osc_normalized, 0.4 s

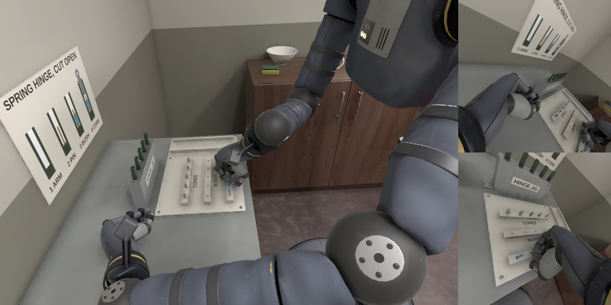R 411 2 13, 1 1 -100, 72 -69 0, 0, tips 17 40 105, 19 52 106, 7 43 68, -10 41 60, -21 40 55. L 592 139 69, -37 -86 -34, -92 40 0, 0, tips 14 -39 123, 22 -48 125, 4 -49 125, -12 -51 122, -28 -53 110. Base. Camera 436 547 499, -4 -81 -58, -100 7 -3

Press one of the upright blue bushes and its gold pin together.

[0.002, 0.003, 0.066, 0.000, 0.000, 0.000, 1.00, -0.010, -0.031, -0.003, 0.000, 0.025, -0.006, 0.000, 0.000, 0.000, 0.000, 0.000, 0.000, 0.000, 0.000, 0.000, 0.000, 0.000, 0.000, 0.000, 0.000, 0.000, 1.00, 0.000, 0.000, 0.000, 0.000, 0.000, 0.000, 0.000, 0.000, 0.000, 0.000, 0.000, 0.000, 0.000, 0.000, 0.000, 0.000, 0.000, 0.000]
